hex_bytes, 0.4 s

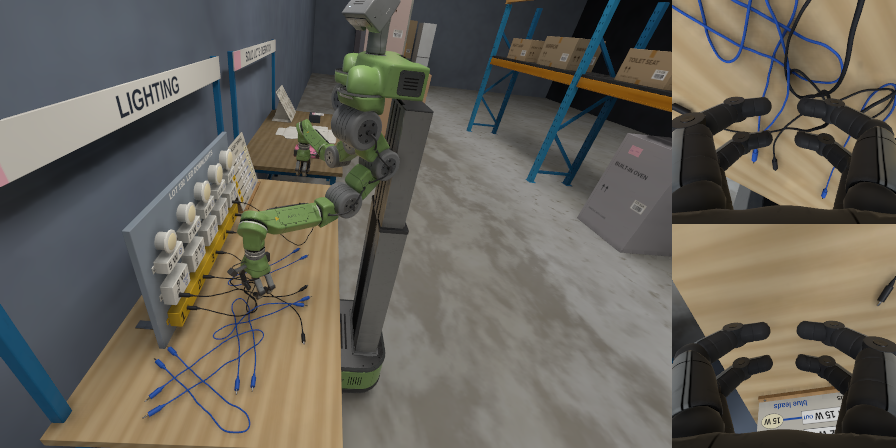R -112 717 1601, 0 100 0, -17 0 -99, 22, tips 18 -19 131, 18 19 131, -18 19 131, -18 -20 131. L -183 756 746, 0 100 0, -71 0 71, 22, tips 19 19 131, 18 -19 131, -18 -19 131, -18 19 130. Base. Camera 1636, 5 54 84, 100 -10 0

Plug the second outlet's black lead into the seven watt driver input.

80680B7F980A804800D2A8008008008008008008008008008008008008077F68037FD7FD800D398008008008008008008008008008008008005D75B0808
